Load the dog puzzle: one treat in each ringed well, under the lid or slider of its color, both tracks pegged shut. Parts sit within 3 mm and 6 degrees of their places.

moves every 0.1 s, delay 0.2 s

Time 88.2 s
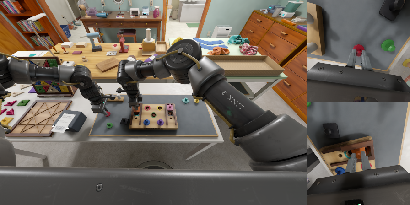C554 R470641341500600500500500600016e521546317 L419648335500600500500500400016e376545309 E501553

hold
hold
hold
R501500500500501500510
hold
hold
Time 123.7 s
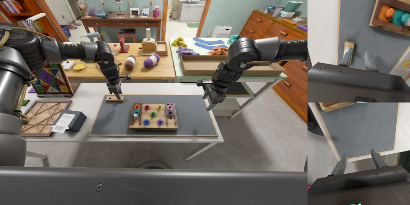C554 R572620333500600500499500600070e620525304 L440632360500600500500500400037e400537321 E501553

L494504508
L497502503
hold
hold
hold
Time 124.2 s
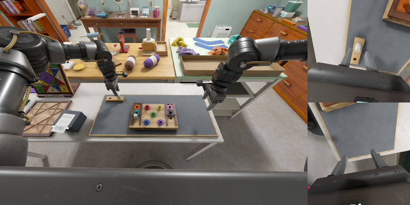C554 R572620333500600500499500600070e620525304 L434635367500600500500500400037e401539322 E501553

L500509500
L500517500
L499522500
L500518500
L500513500
L500507499
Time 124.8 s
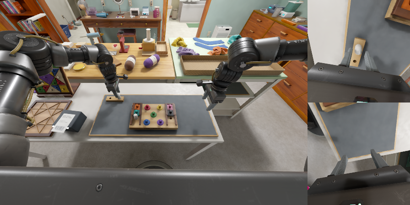C554 R572620333500600500499500600070e620525304 L434640367500600500500500400037e401543323 E501553

L500503500
hold
hold
L500500500500500500478
hold
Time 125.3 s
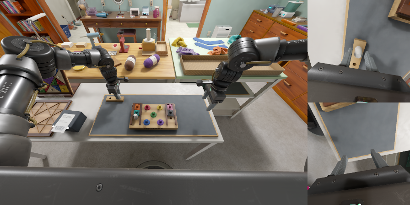C554 R572620333500600500499500600070e620525304 L434643367500600500500500400037e402545323 E501553

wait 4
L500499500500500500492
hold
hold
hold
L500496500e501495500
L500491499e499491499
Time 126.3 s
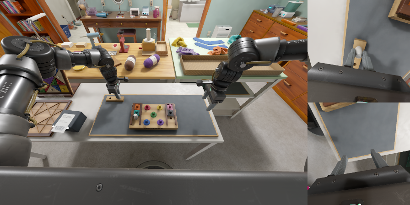C554 R572620333500600500499500600070e620525304 L434643367500600500500500400022e402545323 E501553

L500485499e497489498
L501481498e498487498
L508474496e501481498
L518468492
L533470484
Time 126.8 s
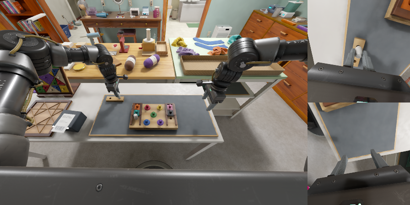C554 R572620333500600500499500600070e620526304 L434637367500600500500500400023e401542323 E501553

L545475478
L554483475
L556490474
L556496473
L556499473e536499507
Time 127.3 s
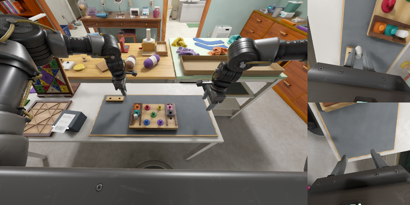C554 R572620333500600500499500600070e620526304 L453626358500600501500501400022e407533323 E501553

L557500473e540498506
L557500473
L557500473
L557500473e548495500
L557500473e551493497
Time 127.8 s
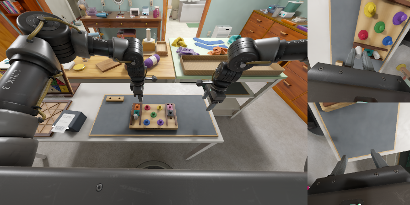C554 R572620333500600500499500600070e620525304 L480625345499600500500500400022e425533326 E501553

L556500473e553494494
L556502473
L555504474500500499500
L549508477
L542510480
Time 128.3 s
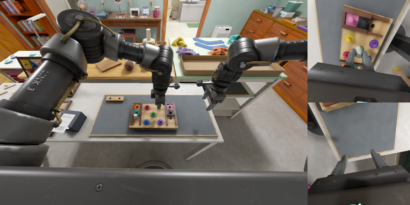C554 R572620333500600500499500600070e619525304 L508625332499600500500500400022e450532325 E501553

L530512485
L520511490
L510509496
L504506499
hold
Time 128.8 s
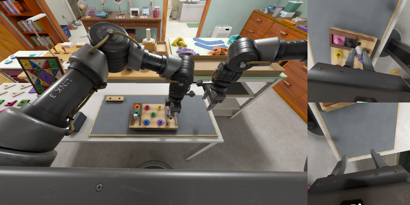C554 R572620333500600500499500600070e619525304 L524630325500600500500500400022e467537321 E501553

hold
hold
L499506499
L499512499
L500514499
L500511500
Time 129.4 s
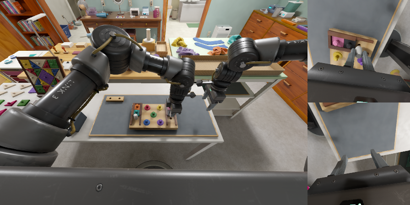C554 R572620333500600500499500600070e620525304 L525632325500600500500500400022e469539321 E501553

L500508500
L500507500
L499508500
L499508500500500501500
L499507500
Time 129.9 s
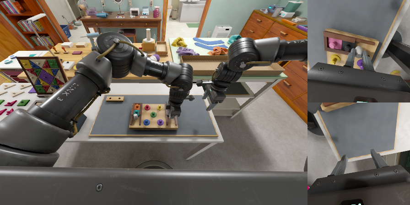C554 R572620333500600500499500600070e620525304 L525637325500600500500500400022e469543321 E501553

L500505500e503500499
hold
L500501500
hold
hold
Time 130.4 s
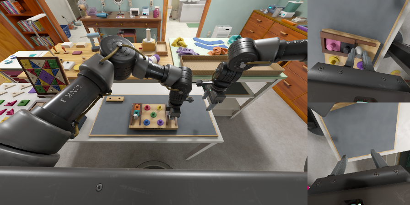C554 R572620333500600500499500600070e619526304 L525641324500600500500500400022e470545321 E501553

L499500500500500500510
L499500500500500500506
hold
L500500500
hold
hold
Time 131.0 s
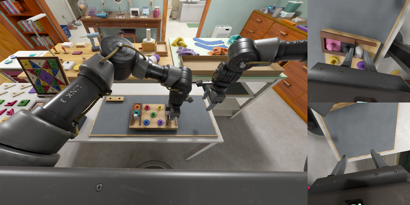C554 R572620333500600500499500600070e620526304 L525641324499600500500500400028e470545321 E501553

L500497500
L500492500
L500487500
L500483500
L496476500
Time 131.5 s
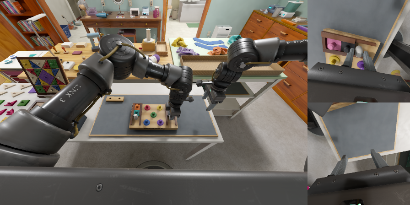C554 R572620333500600500499500600070e620526304 L525639324499600500500500400028e470544321 E501553

L490468499
L479464500500500500540
L465466500500500500540e462471507
L454472500500500500539
L448479499
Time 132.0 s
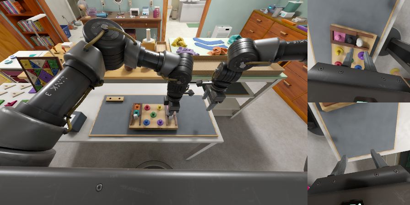C554 R572620333500600500499500600070e619526304 L520626324499600500500500400038e465535322 E501553

L445487500
L444494500e447485503
L444498500e450484499
L444500499e449487497
L444500499e447494496
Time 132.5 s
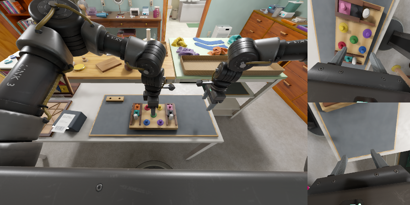C554 R572620333500600500499500600070e620526304 L495618324500600501500501400069e441526325 E501553

L443500500e445497494
L442500501e445496490
L443501500
L446502499
L451502499
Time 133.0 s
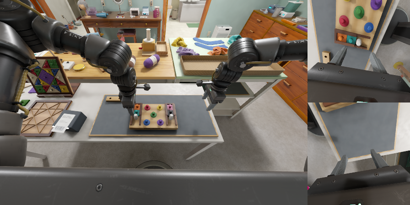C554 R572620333500600500499500600070e620525304 L467618324500600500500500400069e415522322 E501553

L459503500
L469503500
L480503500
L489503500
hold
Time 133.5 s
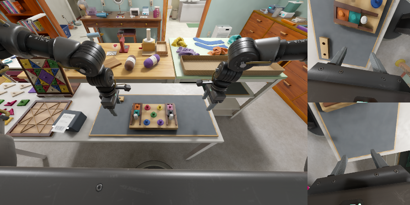C554 R572620333500600500499500600070e620525304 L447619324500600500500500400069e394524315 E501553

hold
hold
hold
hold
hold
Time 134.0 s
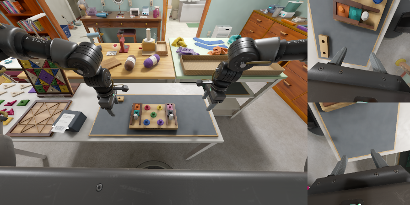C554 R572620333500600500499500600070e620525304 L445620324500600500500500400069e391524314 E501553

hold
hold
hold
hold
hold
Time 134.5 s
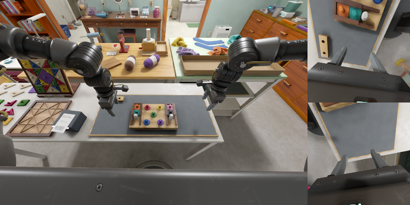C554 R572620333500600500499500600070e620525304 L445620324499600500500500400069e391524314 E501553

done
